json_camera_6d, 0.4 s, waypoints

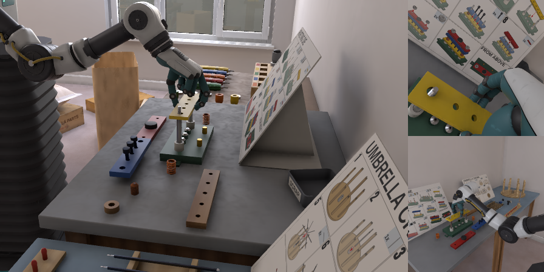R -43 -82 987, -3 92 39, 98 10 -15, 38, tips 14 21 124, 23 74 125, 6 74 125, -10 43 56, -22 42 51. Base. Camera 1232, 3 -92 -40
{"arm": {"position": [-0.043, -0.082, 0.987], "rotation": [0.181, -0.377, 0.908, 0.983, 0.100, -0.155], "gripper": 0.038, "thumb": [0.014, 0.021, 0.124], "index": [0.023, 0.074, 0.125], "middle": [0.006, 0.074, 0.125], "ring": [-0.010, 0.043, 0.056], "little": [-0.022, 0.042, 0.051]}, "base": [0.000, 0.000, 0.000]}

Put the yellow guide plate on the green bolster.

{"arm": {"position": [-0.043, -0.079, 0.988], "rotation": [0.174, -0.382, 0.908, 0.984, 0.102, -0.146], "gripper": 0.023, "thumb": [0.018, 0.052, 0.114], "index": [0.022, 0.058, 0.121], "middle": [0.005, 0.059, 0.120], "ring": [-0.011, 0.044, 0.055], "little": [-0.022, 0.042, 0.051]}, "base": [0.000, 0.000, 0.000]}
